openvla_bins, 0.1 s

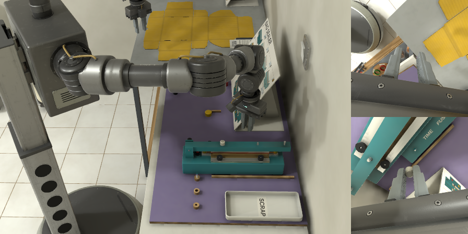R 252 32 1519, 5 75 66, -77 -39 50, 15. L -161 -406 2002, 6 76 65, 82 -41 40, 28. Base. Camera 1973, -6 -76 -65

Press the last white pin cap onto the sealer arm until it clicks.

134 134 113 129 135 135 0 128 128 128 128 128 128 66 128 128 128
